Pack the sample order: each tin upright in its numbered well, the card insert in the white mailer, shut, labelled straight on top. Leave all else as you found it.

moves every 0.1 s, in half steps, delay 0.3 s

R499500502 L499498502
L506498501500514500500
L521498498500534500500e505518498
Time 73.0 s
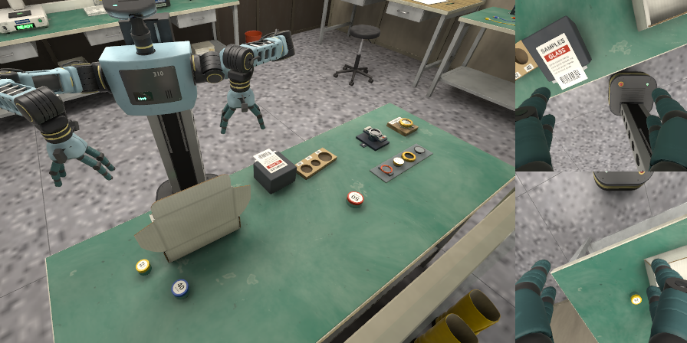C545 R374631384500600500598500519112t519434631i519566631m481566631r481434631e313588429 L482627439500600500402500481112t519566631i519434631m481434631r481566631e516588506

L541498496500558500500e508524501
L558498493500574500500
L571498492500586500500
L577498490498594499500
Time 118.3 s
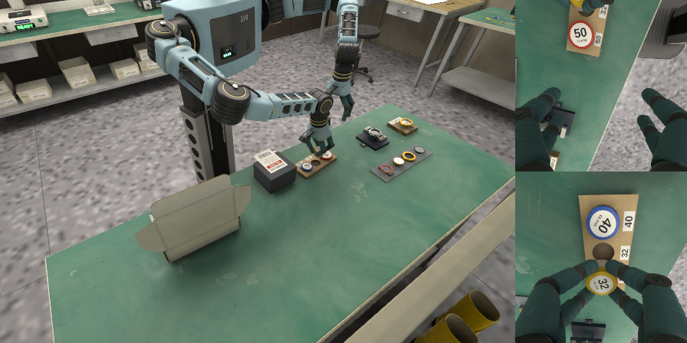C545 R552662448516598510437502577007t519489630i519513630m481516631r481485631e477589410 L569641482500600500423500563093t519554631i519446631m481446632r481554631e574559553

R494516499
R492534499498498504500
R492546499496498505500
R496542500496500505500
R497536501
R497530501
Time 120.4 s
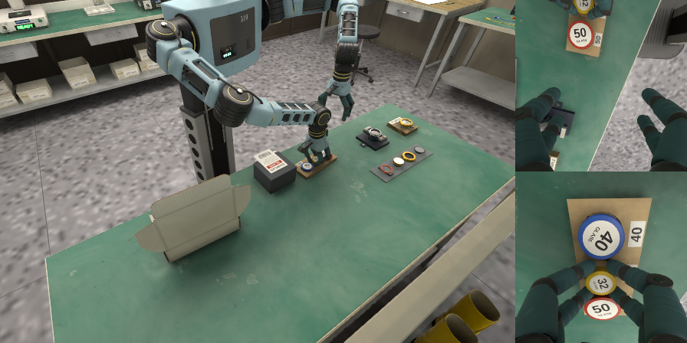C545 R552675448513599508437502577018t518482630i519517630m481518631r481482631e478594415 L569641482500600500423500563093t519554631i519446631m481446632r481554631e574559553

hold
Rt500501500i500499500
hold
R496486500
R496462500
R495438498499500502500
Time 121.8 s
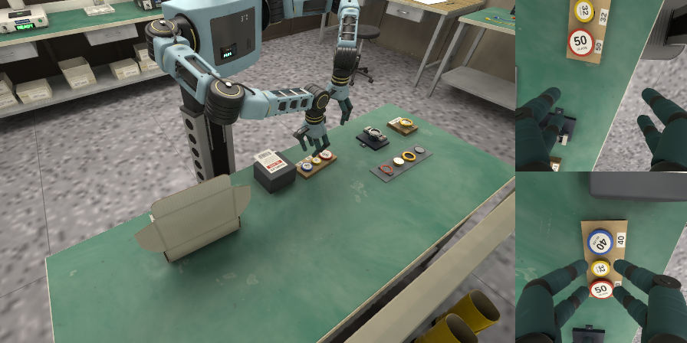C545 R542656441510599506437502578028t518478631i519522631m481522631r481477631e470585402 L566646475499600501425499566093t519554631i519446631m481446632r481554631e575560544

R390458427496504509500e405462447 L448560411498516499500
R390460427496502509500 L451554419498514499500
R392460428496502509500 L458544431498512499500
R399466436496502509500 L471530452498510499500
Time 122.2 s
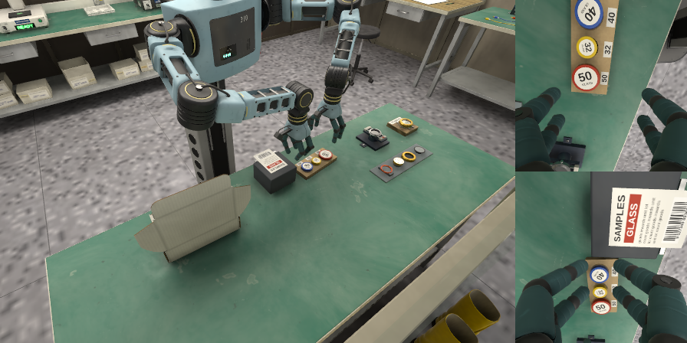C545 R524649429506600503439501579028t518478631i519522631m481522631r481477631e455580391 L558656460500600501431499572093t519554631i519446631m481446632r481554631e574565526

R416472447496502509500
R441480465497502507500
R469488482 L499502502
hold
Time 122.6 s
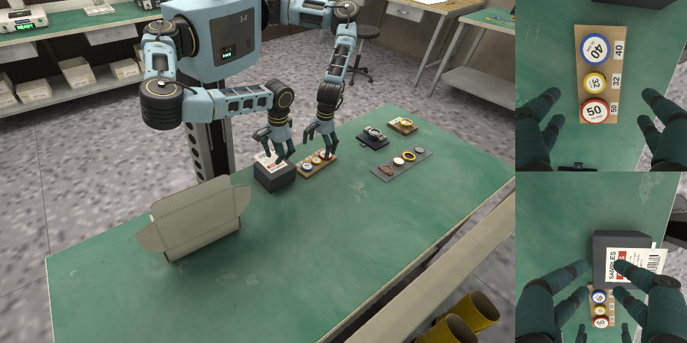C545 R508643417502600501440501580028t518478631i519522631m481522631r481477631e438574386 L552662451500600501436499577093t519554631i519446631m481446632r481554631e571569515

hold
hold
hold
L497498501
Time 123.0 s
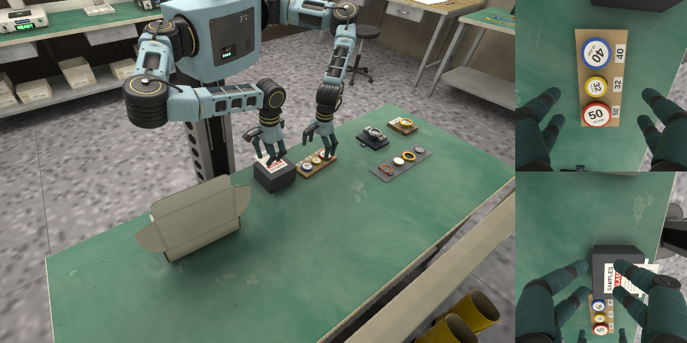C545 R504641415500600500440500580028t518478631i519522631m481522631r481477631e434573385 L553662451500600500436500577093t519554631i519446631m481446632r481554631e571570515

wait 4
L501518503
L501538503
L501556503
L499560502e489532484
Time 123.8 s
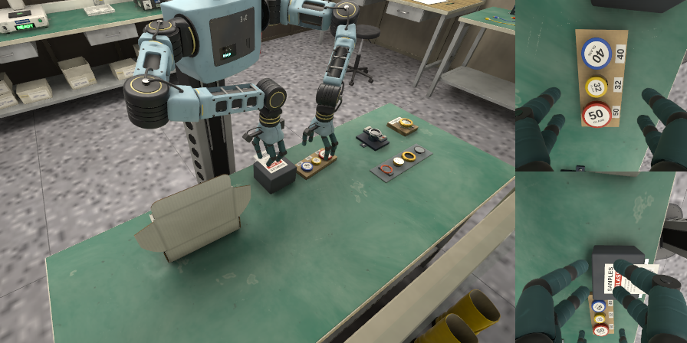C545 R504641415500600500440500580028t518478631i519522631m481522631r481477631e435573385 L552662451500600500436500577093t519554631i519446631m481446632r481554631e571570515

L499562502e489532486
L499558502e488532484
L499548502e489530486
L499538502
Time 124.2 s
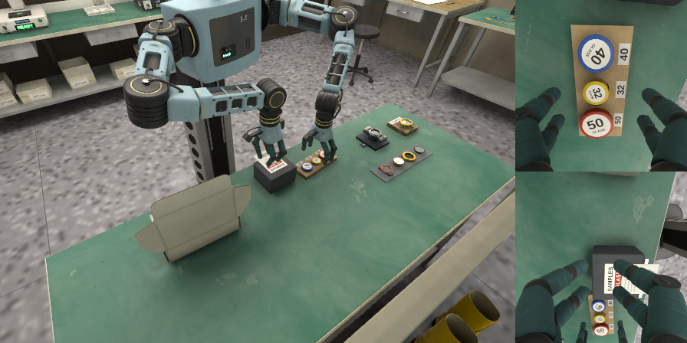C545 R504641415500600500440500580028t518478631i519522631m481522631r481477631e435573385 L553671451500600501436500577093t519554631i519446631m481446632r481554631e569575512

L499522502
hold
hold
hold
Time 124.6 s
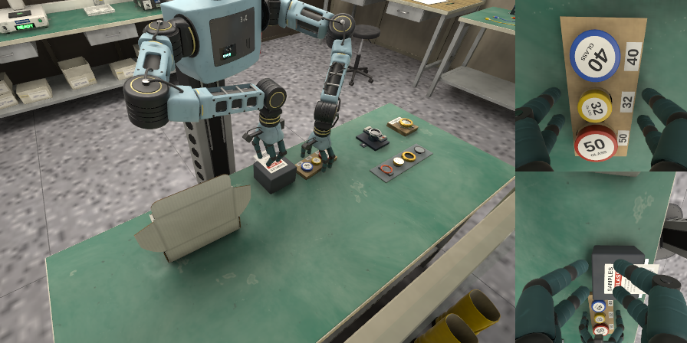C545 R504641415500600500440500580028t518478631i519522631m481522631r481477631e435573385 L553679451500600501436500577093t519554631i519446631m481446632r481554631e568579511

hold
hold
hold
L501500503
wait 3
Lt500495500i500505500m500504500r500496500
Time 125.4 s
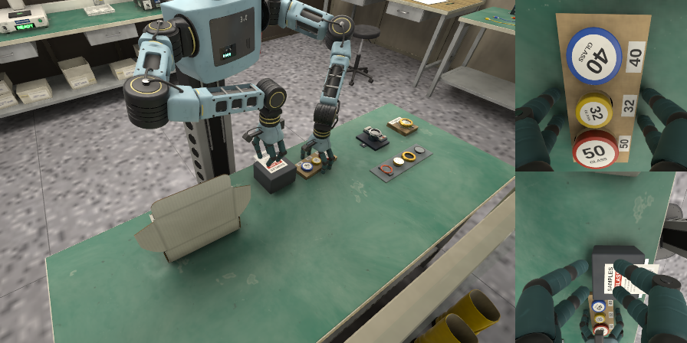C545 R504641415500600500440500580028t518478631i519522631m481522631r481477631e435573385 L553680451500600500436500577093t519554631i519446631m481446632r481554631e568580511

hold
Lt500495500r500496500
Lt500495500i500505500m500504500r500496500
Lt500495500i500505500m500504500r500496500
Lt500495500i500505500r500496500
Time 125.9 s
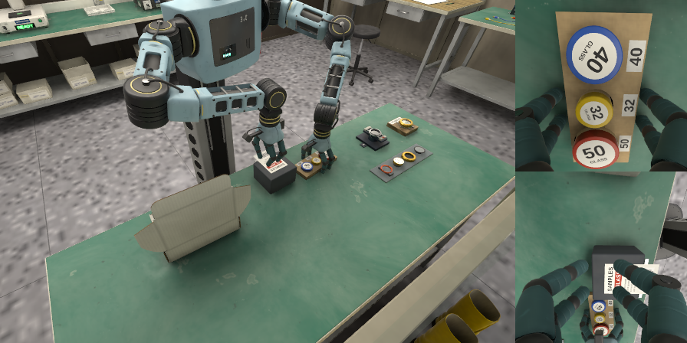C545 R504641415500600500440500580028t518478631i519522631m481522631r481477631e435573385 L553680451500600500436500577084t519550631i519450631m481449631r481551631e568580511

Lt500499500i500505500m500504500r500496500
L499498502i500505500m500504500r500496500
Lt500501500i500500501m500504500r500495500
Lt500499500i500501500m500499500r500499500
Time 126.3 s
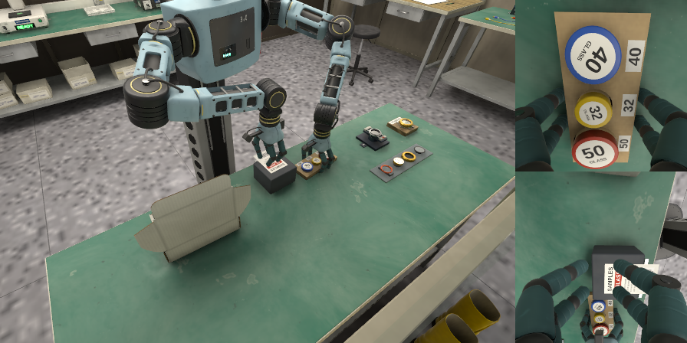C545 R504641415500600500440500580028t518478631i519522631m481522631r481477631e435573385 L553680451500600500436500577076t519547631i519455631m481454631r481546631e568580511

Lt500494500i500508500m500506500r500493500
Lt500489500i500515499m500513500r500486500
Lt500487500i500520499m500519499r500481499
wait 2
L499476502
L499454502
L499432502498502499500
R498498504 L497418501500504500500
L497406501500506500500e513450519
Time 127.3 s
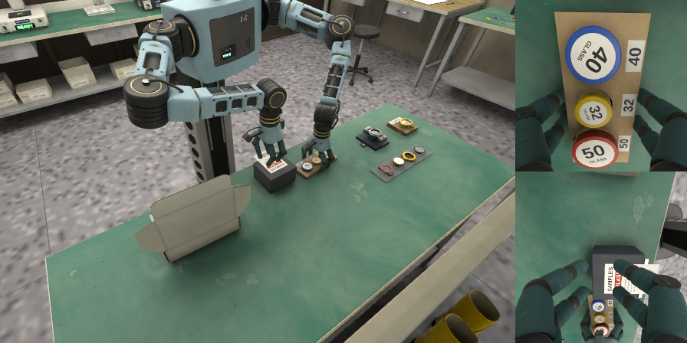C545 R504641415500600500440500580028t518478631i519522631m481522631r481477631e435573385 L553679451500600500436500577073t519545631i519456631m481456631r481545631e568578512

Re504496500 L497396501500506500500e512442518
L499388502500506500500e511442520
L499386502502506501500e508442521
L499396502502506501500e505452518
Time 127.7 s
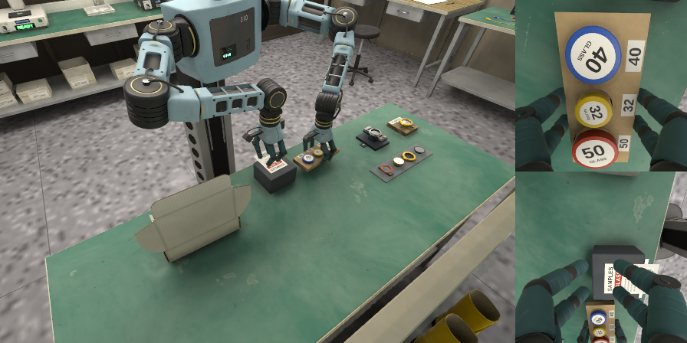C545 R504641415500600500440500580028t518478631i519522631m481522631r481477631e435573385 L553666451500600500438500578073t519545631i519456631m481456631r481545631e571570515

L499416502502506501500e502458514
L499448502
L499472502
hold
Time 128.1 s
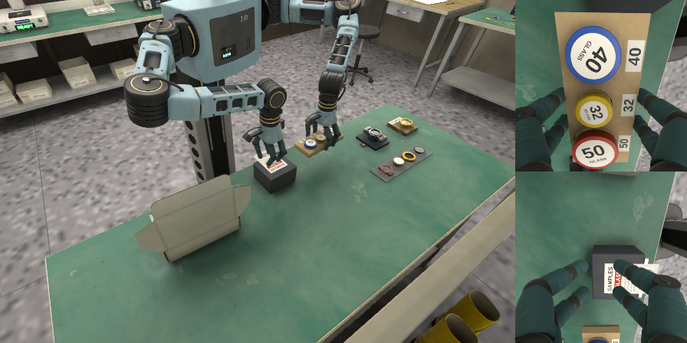C545 R504641415500600500440500580028t518478631i519522631m481522631r481477631e435573385 L553648451500600500440500580073t519545631i519456631m481456631r481545631e572561519

hold
hold
L497498501
hold
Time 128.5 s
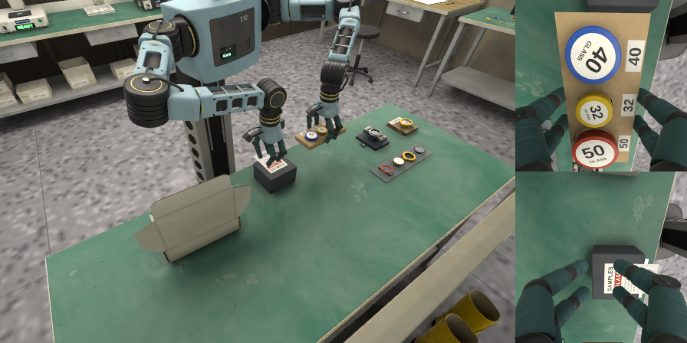C545 R504641415500600500440500580028t518478631i519522631m481522631r481477631e435573385 L553643451500600501441499581073t519545631i519456631m481456631r481545631e572560519

B499497498
B496490494
B492479487
B488467480
B484457474
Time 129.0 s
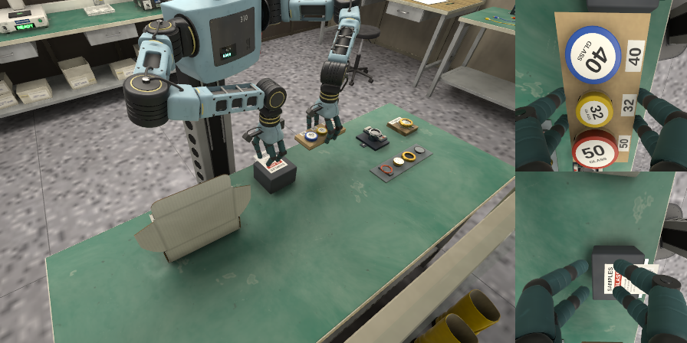C545 R503641414500600500441500581028t518478631i519522631m481522631r481477631e433573384 L552644450499600500442499581073t519545631i519456631m481456631r481545631e571560518

B480449469
L494496499 B477442464
B475438461
B474436460
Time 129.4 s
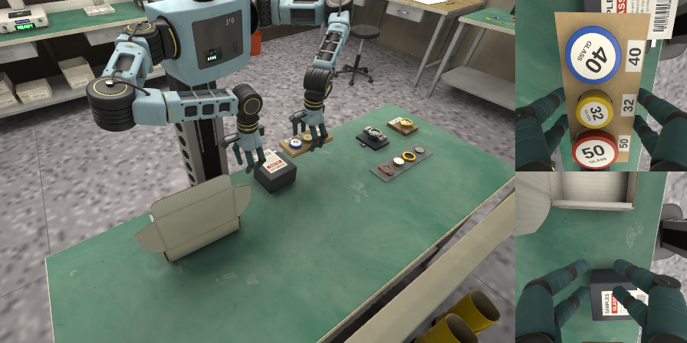C545 R480641403500600500447500585028t518478631i519522631m481522631r481477631e408573379 L532644435500600501448499585073t519545631i519456631m481456631r481545631e556560502

B474437461
B476439462
B478443465
B480449469
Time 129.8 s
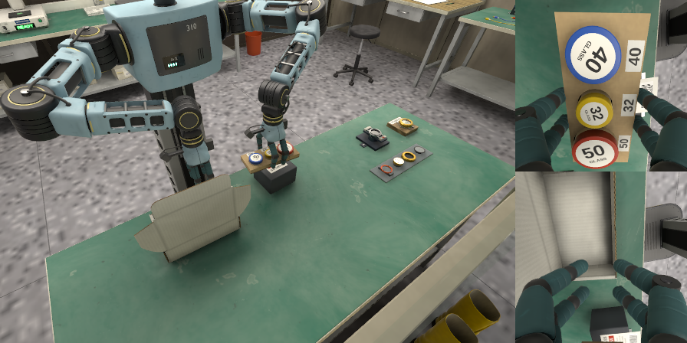C545 R443641389500600500456500590028t518478631i519522631m481522631r481477631e369573373 L498644415500600501457499590073t519545631i519456631m481456631r481545631e529560479

B483458474
L504496506497500501500 B488468480
B492479487
B497490494
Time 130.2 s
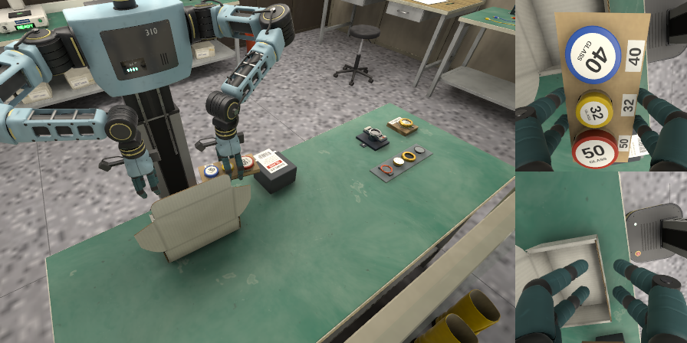C545 R411642381501600500465500594028t518478631i519522631m481522631r481477631e337573371 L468644402500600501466499594073t519545631i519456631m481456631r481545631e505560463

hold
L505498502
hold
hold
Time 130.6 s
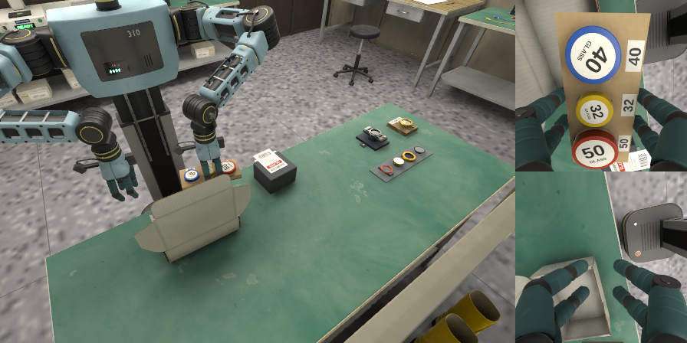C545 R403641379500600500467500594028t518478631i519522631m481522631r481477631e329573371 L460643399500600500468500595073t519545631i519456631m481456631r481545631e499560459

hold
R498494475500504500500t500496500i500504500m500504500r500497500 L485506485500494500500
R504490443500506500500 L476518465500490500500
R509486406500510500500r500497500 L461532441500484500500
